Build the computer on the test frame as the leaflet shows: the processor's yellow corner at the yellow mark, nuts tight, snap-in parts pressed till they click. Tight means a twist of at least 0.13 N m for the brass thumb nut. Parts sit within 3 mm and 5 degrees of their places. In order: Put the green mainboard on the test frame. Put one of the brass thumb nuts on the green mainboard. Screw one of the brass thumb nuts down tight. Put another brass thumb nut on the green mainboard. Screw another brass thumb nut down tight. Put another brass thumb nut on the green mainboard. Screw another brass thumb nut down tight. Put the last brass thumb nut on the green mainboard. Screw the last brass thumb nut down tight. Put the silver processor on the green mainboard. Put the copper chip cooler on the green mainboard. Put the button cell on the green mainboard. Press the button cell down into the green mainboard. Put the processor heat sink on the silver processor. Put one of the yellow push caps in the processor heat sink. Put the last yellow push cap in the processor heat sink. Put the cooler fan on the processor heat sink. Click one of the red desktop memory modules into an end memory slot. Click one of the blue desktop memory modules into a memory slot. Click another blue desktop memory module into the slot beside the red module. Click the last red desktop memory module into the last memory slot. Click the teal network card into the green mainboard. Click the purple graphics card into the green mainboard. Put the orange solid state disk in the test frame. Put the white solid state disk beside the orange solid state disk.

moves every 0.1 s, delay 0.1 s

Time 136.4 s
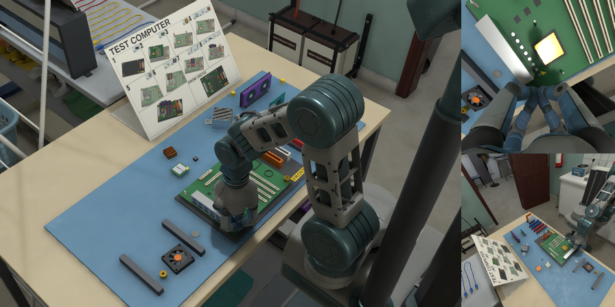C545 R507748442501600500587499451000t500490656i510500657m500508656r490500657e541629410

R499501500t500519488i468500476m500469477r531500477
R499495500i467500475m500468476r532500476
R499492500500490501500t500520487i466500474m500467475r532500475
R500492500500466501500t500520486i465500473m500466473r533500474
R501497500500447500500r534500474
R500501500500441500500t500520487i464500472m500466473r535500473
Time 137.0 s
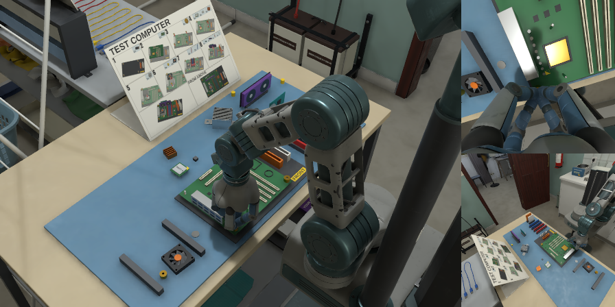C545 R507746442500600500598500482000t500492655i510500657m500507656r490500657e543628408

R500501500500440500500t500520486i463500470m500465471r535500471
R500500500500439500500t500521485m500464470r536500470
R500500501500439500500i462500468m500463469r537500469
R500500501500440500500t500520486i463500470m500465471r535500471e501502500
R500500500499440500500t500515490i471500478m500472479r528500479
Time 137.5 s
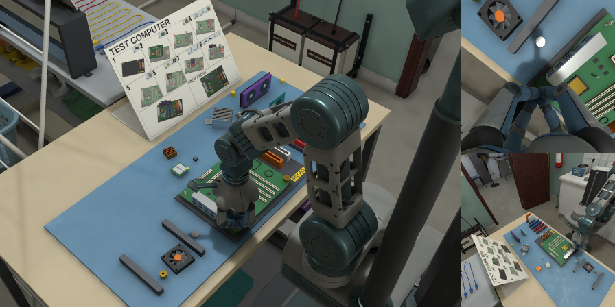C545 R507746442500600500560500580000t500492655i510500657m500507656r490500657e542628408

R501500499499439500500t500509494i479500485m500480486r520500486
R500501501500439500500t500503498i488500492m500489493r511500493
R500501501500440500500t500497501i497500498m500498498r502500498e503503499
R500500500500440500500i498500499m500499499r501500499
R500500499500439500500i497500498
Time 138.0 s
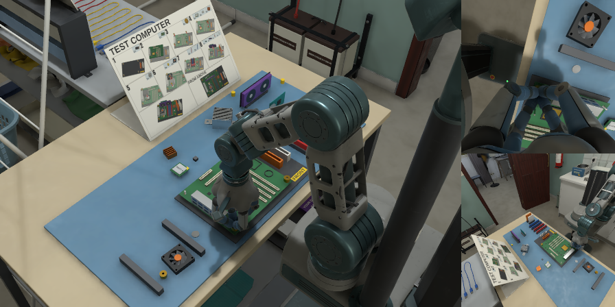C545 R507747442500600500454500589001t500489655i512500657m500509656r487500657e543629408

R500501500500440500500
R500501500500440500500r503500498
R501500500500439500500t500504498i491500495m500493495r508500495
R500500500500439500500t500514491i475500483m500477483r524500483
R500500500500440500500t500511493i479500486m500481487r520500487e503503500
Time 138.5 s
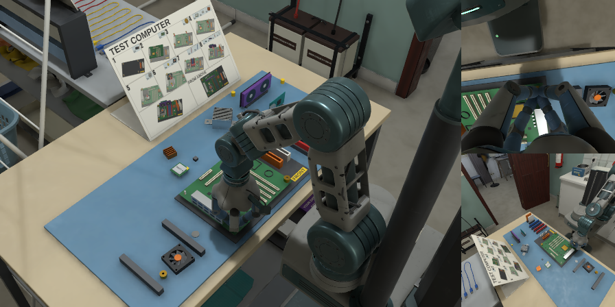C545 R507747442500600500400500497000t500490655i512500657m500509656r488500656e543630408

R500500500500440500500t500503499i489500494m500491495r509500495
R501500500500440500500t500497502i499500499m500501500r499500500
R499500501500440500500
R499500500500439500500i498500499
R501500500500439501500r502500499
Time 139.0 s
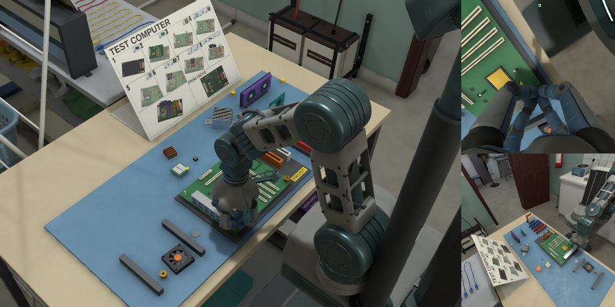C545 R507747442500600499459500409002t500488656i513500657m500510656r486500656e544630408

R501500500500440501500t500508495i484500490m500485491r516500491
R500500500501440500500t500519488i469500477m500471478r530500478
R500503500501451500500t500522484i465500470m500466471r535500471
R500508500500474500500t500515490i473500479m500474480r526500480
R500510500500504500500t500509495i481500487m500482488r518500488
